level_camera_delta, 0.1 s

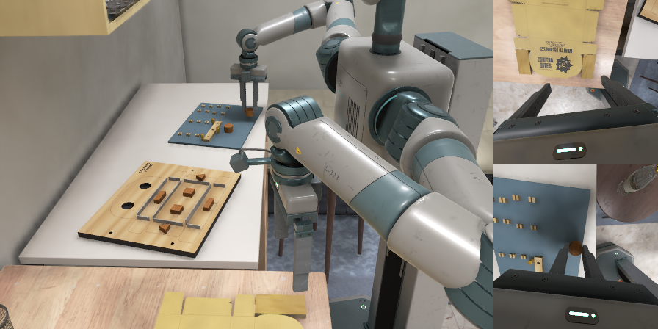R -6 702 1642, 0 100 0, 96 0 -28, 32. L 63 554 634, 0 100 0, -16 0 99, 128. Base. Camera 761, -1 50 87, 100 3 0

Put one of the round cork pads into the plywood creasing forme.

R485470477500500500468 L500500500 B500500500
